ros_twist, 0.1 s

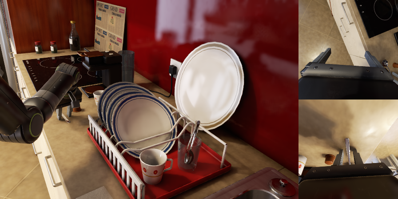R 602 -128 15, 20 30 -93, -83 56 0, 30. L 626 234 133, 48 0 -87, 30 -94 16, 110. Camera -176 -661 517, 88 21 -43, 25 -97 3

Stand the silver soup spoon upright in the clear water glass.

right_twist: {linear: {x: 0.000, y: 0.000, z: 0.000}, angular: {x: 0.00, y: 0.00, z: 0.00}}
right_gripper: {position: 0.000}
left_twist: {linear: {x: 0.000, y: 0.000, z: 0.000}, angular: {x: 0.00, y: 0.00, z: 0.00}}
left_gripper: {position: 0.110}
